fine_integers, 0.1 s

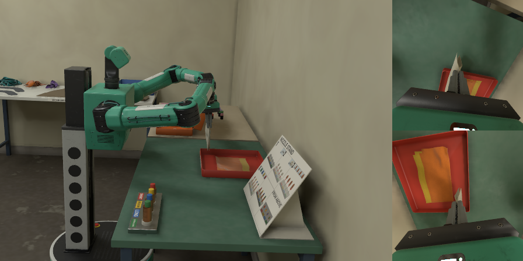R 562 -39 206, 10 -1 -99, -99 -9 -10, 2. L 563 177 208, 10 0 -99, 99 9 10, 2. Base. Camera 433 -2031 713, 3 97 -26, 100 -2 5
56209,-3870,20649,-22728,20710,-1272,238,56321,17674,20817,20651,22618,1062,227,0,0,0

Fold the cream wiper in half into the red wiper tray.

58522,-6155,20660,-22638,20628,-1495,0,58690,15476,20919,20570,22526,1181,0,1,6,4
